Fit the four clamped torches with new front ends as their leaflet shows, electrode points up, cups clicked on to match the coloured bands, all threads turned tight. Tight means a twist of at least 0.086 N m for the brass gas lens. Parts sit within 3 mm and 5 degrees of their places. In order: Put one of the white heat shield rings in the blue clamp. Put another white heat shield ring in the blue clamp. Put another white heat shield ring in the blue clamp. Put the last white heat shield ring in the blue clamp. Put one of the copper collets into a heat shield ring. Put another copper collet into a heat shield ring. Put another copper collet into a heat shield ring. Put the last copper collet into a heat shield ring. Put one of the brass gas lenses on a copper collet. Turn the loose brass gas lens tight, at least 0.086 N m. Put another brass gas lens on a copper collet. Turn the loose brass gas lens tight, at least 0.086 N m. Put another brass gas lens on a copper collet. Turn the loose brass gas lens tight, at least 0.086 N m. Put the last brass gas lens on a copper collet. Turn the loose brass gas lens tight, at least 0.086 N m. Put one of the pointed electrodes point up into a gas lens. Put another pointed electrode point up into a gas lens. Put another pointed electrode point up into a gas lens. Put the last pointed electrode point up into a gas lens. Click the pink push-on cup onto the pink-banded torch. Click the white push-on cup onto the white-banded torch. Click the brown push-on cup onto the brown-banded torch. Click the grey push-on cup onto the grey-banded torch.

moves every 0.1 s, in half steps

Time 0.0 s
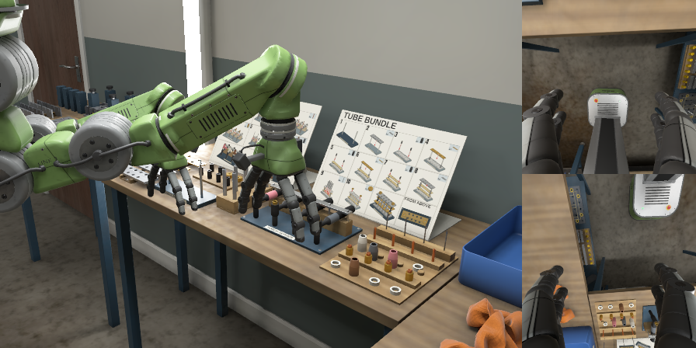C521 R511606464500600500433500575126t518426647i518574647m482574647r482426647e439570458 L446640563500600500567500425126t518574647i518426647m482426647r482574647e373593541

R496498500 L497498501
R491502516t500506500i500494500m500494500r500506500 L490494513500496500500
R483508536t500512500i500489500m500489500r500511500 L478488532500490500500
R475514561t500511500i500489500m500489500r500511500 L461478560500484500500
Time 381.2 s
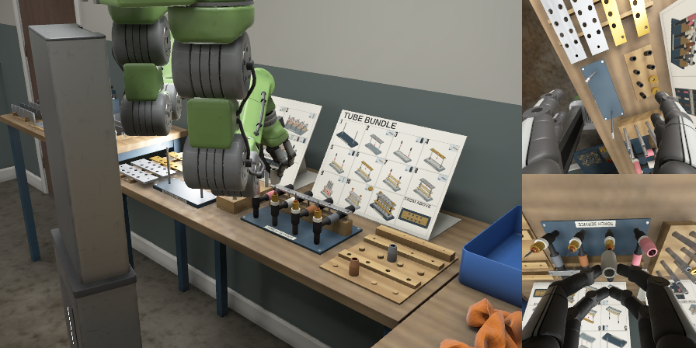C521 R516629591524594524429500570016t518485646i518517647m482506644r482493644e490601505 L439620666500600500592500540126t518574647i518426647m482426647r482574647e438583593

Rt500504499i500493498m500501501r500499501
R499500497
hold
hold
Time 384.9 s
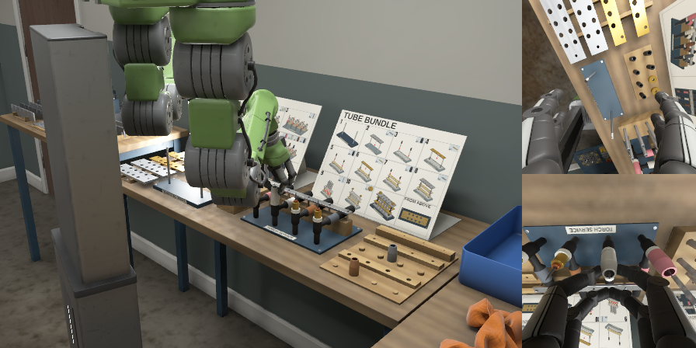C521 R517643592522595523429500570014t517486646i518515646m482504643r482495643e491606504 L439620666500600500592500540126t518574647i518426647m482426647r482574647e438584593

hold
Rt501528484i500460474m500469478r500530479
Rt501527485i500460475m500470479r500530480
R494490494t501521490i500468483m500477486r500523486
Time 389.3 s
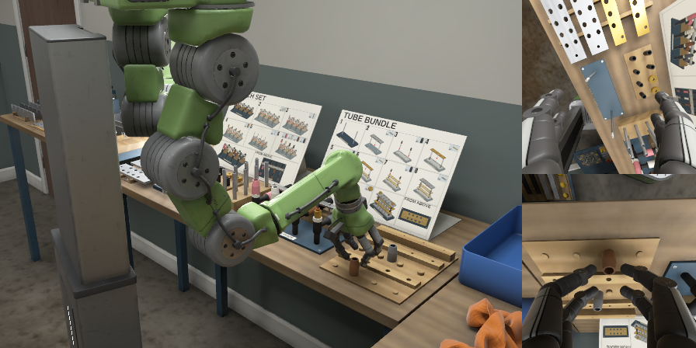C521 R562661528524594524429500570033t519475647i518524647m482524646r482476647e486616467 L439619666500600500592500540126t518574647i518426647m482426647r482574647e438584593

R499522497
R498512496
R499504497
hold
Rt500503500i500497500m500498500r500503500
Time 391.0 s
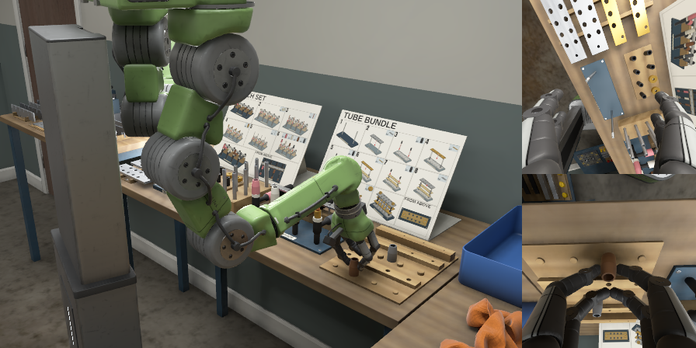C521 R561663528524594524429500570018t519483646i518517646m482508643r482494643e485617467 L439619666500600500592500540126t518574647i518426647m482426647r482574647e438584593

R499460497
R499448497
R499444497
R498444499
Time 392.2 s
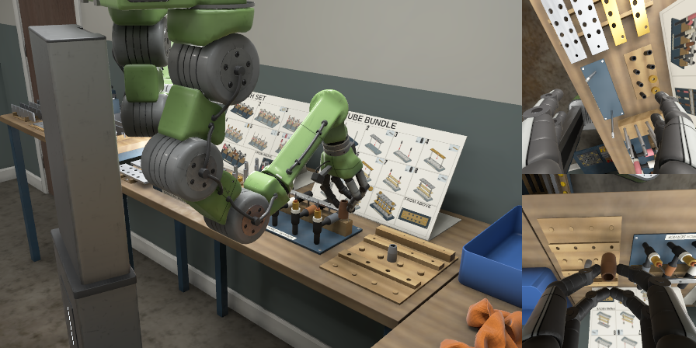C521 R554629540525594524429501570018t519483646i518517646m482508643r482494643e493608475 L439619666500600500592500540126t518574647i518426647m482426647r482574647e438584593

R435482598
R430490603
R429494604
R430494603
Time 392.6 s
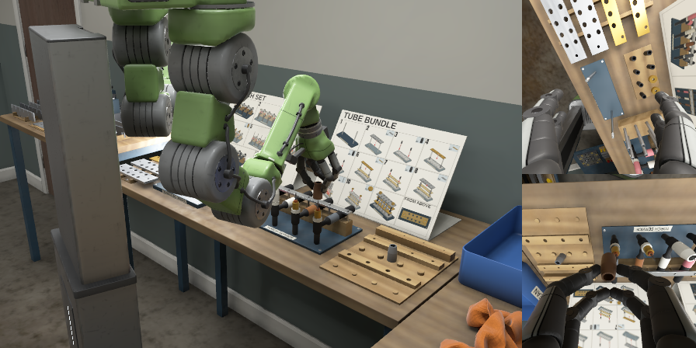C521 R540627561525594524429501570018t519483646i518517646m482508643r482494643e495606486 L439620666500600500592500540126t518574647i518426647m482426647r482574647e438584593

R434496596
R452506569
R472516539
R488516516
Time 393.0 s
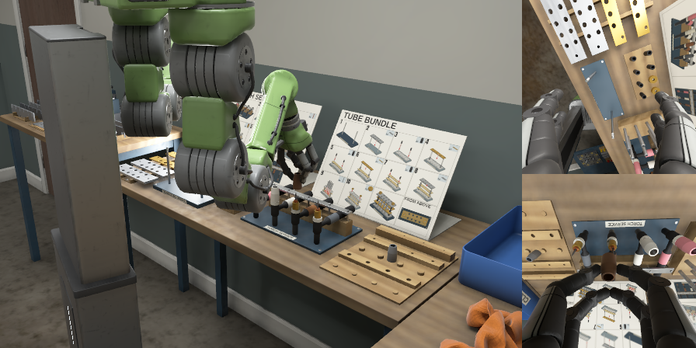C521 R530628577525594524429501570018t519483646i518517646m482508643r482494643e494605496 L439620666500600500592500540126t518574647i518426647m482426647r482574647e438584593

R495508504
R498502499
hold
hold
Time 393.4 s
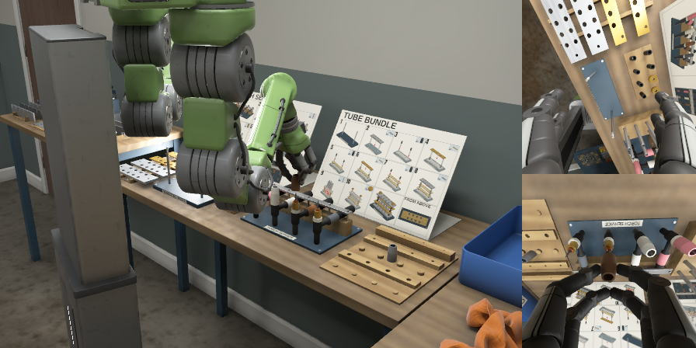C521 R529629578524594524429500570018t519483646i518517646m482508643r482494643e494606497 L439619666500600500592500540126t518574647i518426647m482426647r482574647e438584593

hold
hold
hold
hold
R499502497499500497500
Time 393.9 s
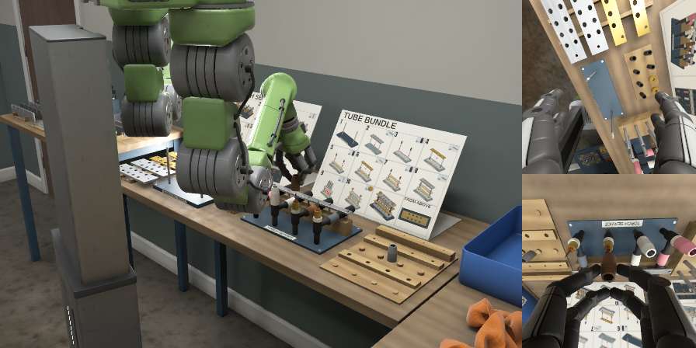C521 R529629578524594524429500570018t519483646i518517646m482508643r482494643e494606497 L439620666500600500592500540126t518574647i518426647m482426647r482574647e438584593

R499508497
R498512499
R498514499
R499522497
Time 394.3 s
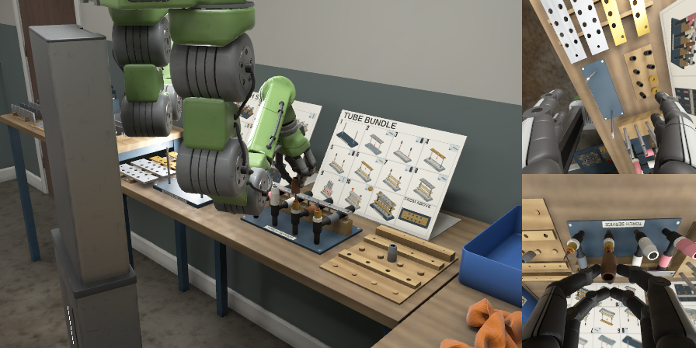C521 R529632578525594524429501570018t519483646i518517646m482508643r482494643e494607496 L439619666500600500592500540126t518574647i518426647m482426647r482574647e438584593

R499530497
R500532496
R499532497
R499532497
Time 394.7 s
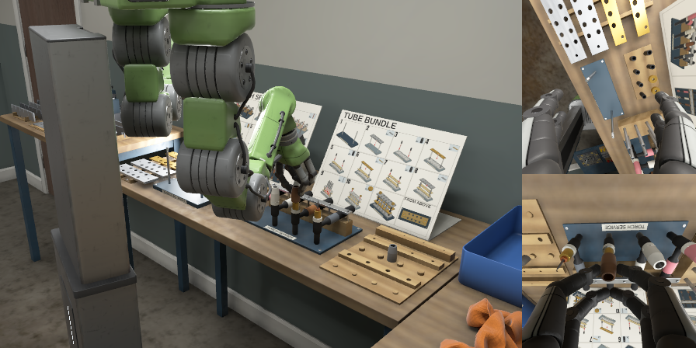C521 R529638578525594524429501570018t519483646i518517646m482508643r482494643e493609495 L439619666500600500592500540126t518574647i518426647m482426647r482574647e438584593

R499528497
R499518497
hold
hold
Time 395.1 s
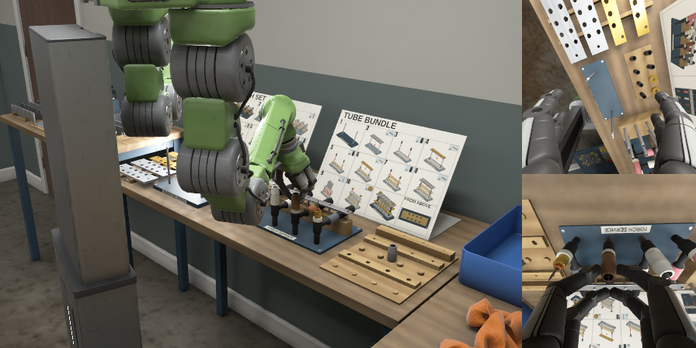C521 R529642578525594524429501570018t519483646i518517646m482508643r482494643e493611494 L439620666500600500592500540126t518574647i518426647m482426647r482574647e438584593

hold
R498500496t500520491i500473488m500485492r500515492
R498504496t500532481i500457473m500469479r500530478
R499508497t500539474i500449461m500462469r500538468
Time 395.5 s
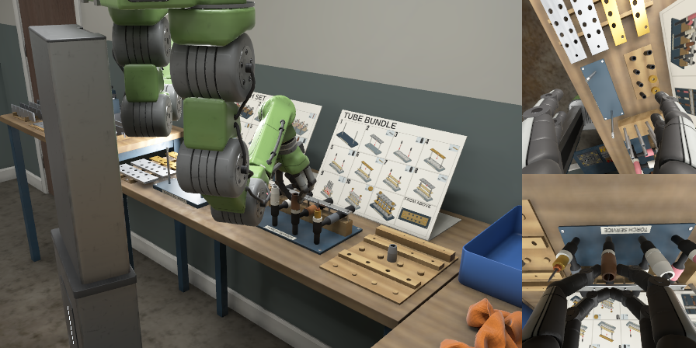C521 R529643578525594524429501570017t519484646i518516646m482506642r482496642e493611493 L439619666500600500592500540126t518574647i518426647m482426647r482574647e438584593

R499512497
R498518496i500448460m500462469
R498522496
R498528496
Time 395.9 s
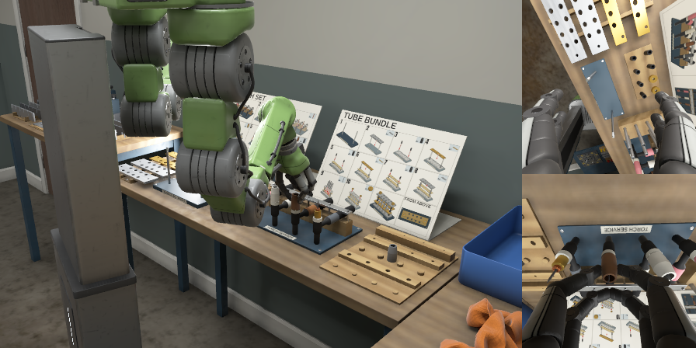C521 R529643578526593525429501570016t518485645i518517646m482505641r482496641e493611493 L439619665500600500592500540126t518574647i518426647m482426647r482574647e438584593

R498534496497500501500
R498536496
hold
R498524496
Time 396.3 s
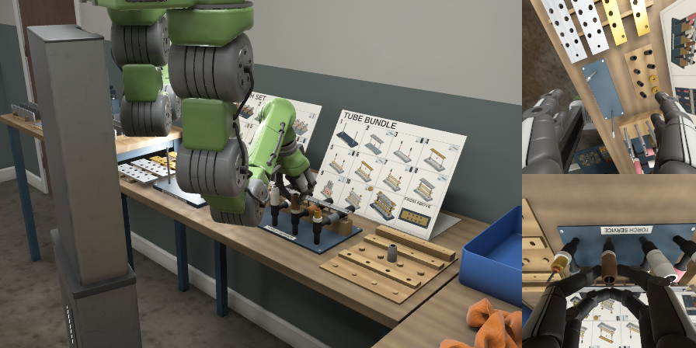C521 R529644578526594524429501570016t518485645i518517645m482505641r482496641e493611494 L439619665500600500592500540126t518574647i518426647m482426647r482574647e438584593

R498512496
R498500496
R498494496
R498494496
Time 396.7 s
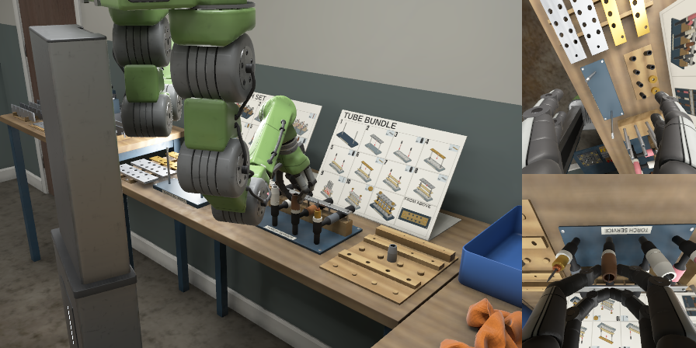C521 R529643578525594523429502570015t519485645i518516646m482505641r482496641e493611494 L439620666500600500592500540126t518574647i518426647m482426647r482574647e438584593

R498494496
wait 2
R498496496t500529484i500457473m500470479r500530479
R498498496t500511496i500483494m500488495r500512495
Rt500499500i500500501m500500501r500500501
